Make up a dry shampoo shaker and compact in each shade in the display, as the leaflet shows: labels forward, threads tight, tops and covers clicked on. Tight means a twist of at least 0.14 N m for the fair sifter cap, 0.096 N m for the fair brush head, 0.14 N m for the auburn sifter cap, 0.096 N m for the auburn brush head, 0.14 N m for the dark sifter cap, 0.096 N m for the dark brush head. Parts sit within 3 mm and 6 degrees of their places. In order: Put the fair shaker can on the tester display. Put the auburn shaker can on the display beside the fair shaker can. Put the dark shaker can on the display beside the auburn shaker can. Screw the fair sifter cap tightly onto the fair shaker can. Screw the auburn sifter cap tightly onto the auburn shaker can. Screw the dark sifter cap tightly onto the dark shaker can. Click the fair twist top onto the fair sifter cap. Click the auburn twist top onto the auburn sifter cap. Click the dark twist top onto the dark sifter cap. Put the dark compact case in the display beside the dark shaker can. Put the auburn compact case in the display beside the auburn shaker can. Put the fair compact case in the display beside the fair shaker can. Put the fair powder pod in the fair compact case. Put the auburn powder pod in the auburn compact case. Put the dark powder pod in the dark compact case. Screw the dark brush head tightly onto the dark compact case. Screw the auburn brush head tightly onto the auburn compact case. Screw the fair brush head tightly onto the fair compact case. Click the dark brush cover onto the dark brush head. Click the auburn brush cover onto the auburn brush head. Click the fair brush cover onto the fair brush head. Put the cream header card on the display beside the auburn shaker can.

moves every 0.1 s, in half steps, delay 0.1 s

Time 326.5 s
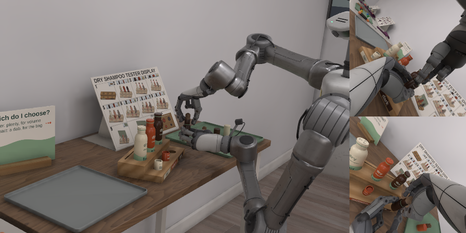C516 R524616664502598519413492549031t515526634i526573636m507574635r489545565e593552716 L524627663443502582582500557020t516468634i526432636m508431635r489453560e583664560

R506498501502410500500r500499504e581502559 Lt502465486
R506498501502402500500 Lt501466486i497519493m498517492
R504498501502400502500 Lt501466486
R502500500502398502500r500500501 Lt501467486
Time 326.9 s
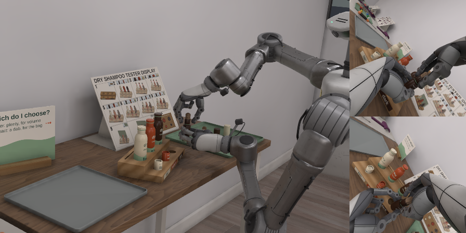C516 R524616665491598519401493492029t515528634i526573636m507573635r489544570e607551727 L524627663443502582583500557020t516468634i527432636m508431635r489453560e583664560

R504500501502400502500e548456513 Lt501467486i496518493
R502496500500416502500 Lt501467486
R500494500498436502500e501420476 Lt502466486
R498494502498448502500e490434473 Lt502464485i497519493m498518492
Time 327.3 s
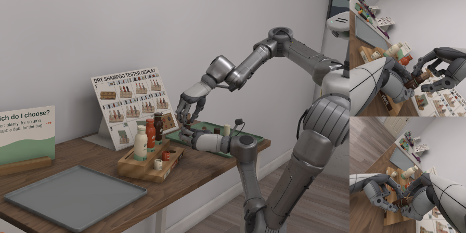C516 R524617665480597511428493431029t515528634i526573636m507573635r489544571e617544730 L524627663443502582582500557020t515468634i526432636m507431635r489453560e583664560

R498494502500450502500e488492491 Lt502463484i497520492
R500498498502442502500e488570518 Lt502463484m499518491
R502500498502430500500 L500500500t502463484
R502498500500422500500 Lt502463484
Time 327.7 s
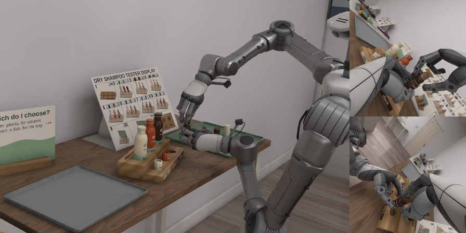C516 R523616665475597503460492409029t515528634i526573636m507573635r489544571e616542729 L524627662443502582582500557020t515468634i527432636m506431635r489453560e583664560

R501498496500412502500 Lt502463484
R501498496500404502500 Lt502464484m498518492
R500498498500400502500e408552451 Lt502464485
R498500498498404500500 Lt502463484
